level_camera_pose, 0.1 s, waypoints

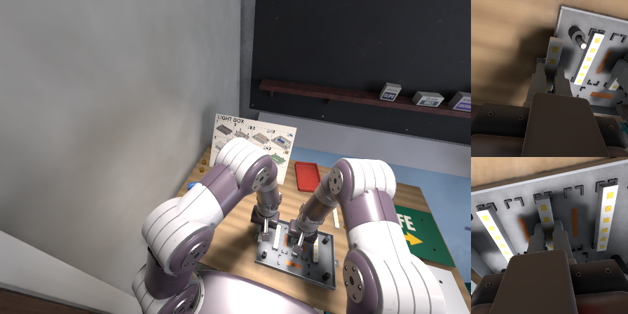R 245 770 299, 0 100 0, 95 0 -31, 15. L 107 726 333, 0 100 0, 95 0 -31, 15. Base. Camera 790, 0 70 72, 100 0 0
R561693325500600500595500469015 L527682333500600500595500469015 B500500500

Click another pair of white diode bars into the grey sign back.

R561695325500600500595500469008 L527682333500600500595500469008
